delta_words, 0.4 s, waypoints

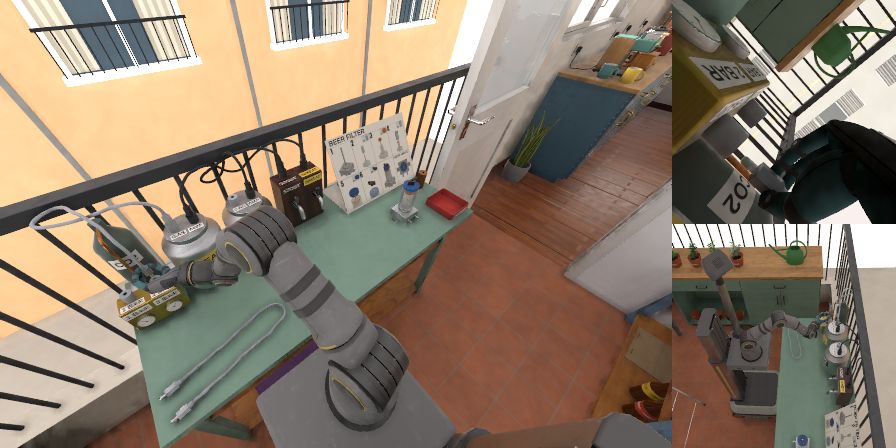R -495 556 357, -84 0 54, -54 0 -84, 11, tips 13 26 104, 18 50 105, 3 49 105. Base. Camera 1490, 0 73 68, 100 0 0

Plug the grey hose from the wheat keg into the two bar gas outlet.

R down 3 tipaway 0 close 11t501513496i499490496m500495498
